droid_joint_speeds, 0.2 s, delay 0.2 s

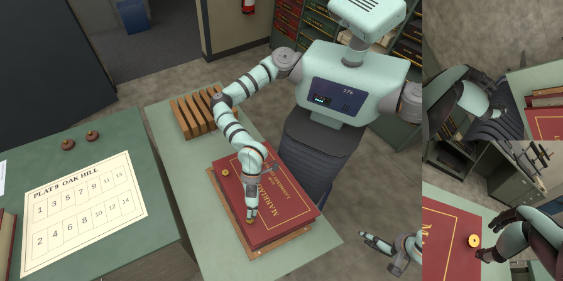R joints 74 41 -58 91 78 -78 59, 584 -58 980, 1 0 -100, 89 46 0, 44, tips 13 11 104, 18 68 105, 4 68 105. L joints 90 72 -87 86 153 -104 151, 486 262 1008, -20 -76 -61, 18 -64 74, 30, tips 12 -18 104, 17 -60 105, 3 -60 105. Torso joints 261. Base. Camera 860 62 1736, -45 -43 -78, -60 80 -9

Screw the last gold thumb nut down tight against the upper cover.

[0.11, 0.13, 0.04, 0.18, 0.20, -0.17, 0.14, 0.45, 0.000, 0.000, 0.000, 0.000, 0.000, 0.000, 0.000, 0.000, 0.000, 0.00, 0.00, 0.00, -0.01, 0.00, 0.00, 0.00, 0.63, 0.000, 0.000, 0.000, 0.000, 0.000, 0.000, 0.000, 0.000, 0.000, 0.000, 0.000, 0.000, 0.00]
